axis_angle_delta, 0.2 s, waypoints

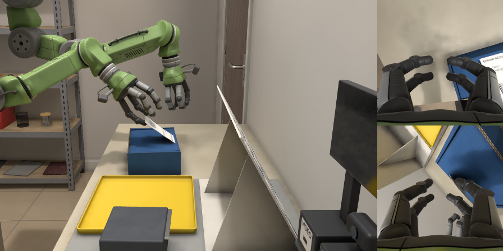R 510 -50 171, 73 -17 -66, -43 63 -64, 42, tips 19 -21 146, 18 36 147, -18 21 147, -18 -21 147. L 601 135 138, 20 2 -98, -25 -97 -7, 26, tips 18 21 131, 18 -21 131, -18 -20 130, -18 21 131. Base. Camera 582 -1134 456, 4 96 -29, 100 -3 1

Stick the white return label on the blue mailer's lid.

right position: -1.2 0.1 -1.4; rotation: 0.05 -1.00 0.01 3.3; gripper: 3.2; thumb: 0.0 0.2 -0.2; index: 0.0 -1.3 -0.2; middle: 0.0 -0.7 -0.4; ring: 0.0 0.7 -0.4
left position: 0.0 -0.1 0.0; rotation: 0.58 -0.30 0.76 0.1; gripper: 2.6; thumb: 0.0 0.0 0.0; index: 0.0 0.0 0.0; middle: 0.0 0.0 0.0; ring: 0.0 0.0 0.0
